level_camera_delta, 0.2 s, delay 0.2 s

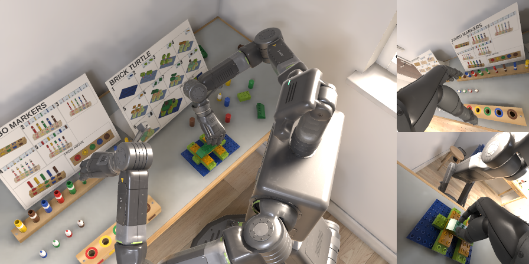R 108 1381 838, -3 100 -4, 67 -1 -74, 4, tips 15 33 125, 16 60 126, 6 44 75, -10 40 66, -21 39 59. L -213 1119 556, 0 100 0, 95 0 -32, 96, tips 15 12 123, 21 -106 124, 4 -106 125, -13 -107 122, -28 -104 102. Base. Camera 1455, 3 85 53, 100 -4 0

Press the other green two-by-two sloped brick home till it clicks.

R500502500500500500496t500502500i500497500m500500499r501500500l500501500 L500500500 B500500500
